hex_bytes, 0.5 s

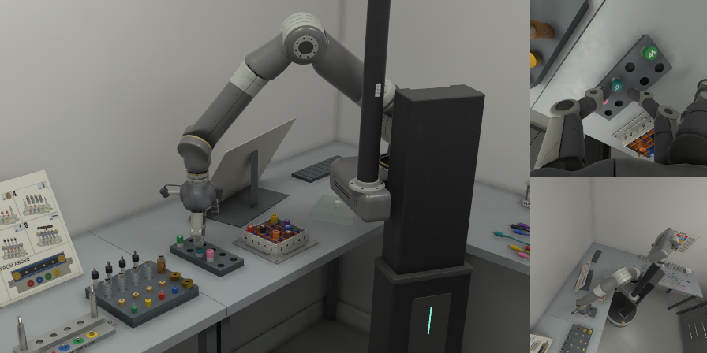R -173 897 1792, 0 100 6, 4 -6 100, 27, tips 0 -26 176, 30 125 156, 0 24 178, -30 124 157. Camera 976, 0 37 93, 100 -1 0

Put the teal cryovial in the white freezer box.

80B7E3913800800800D25800800800800800800800800800800800800
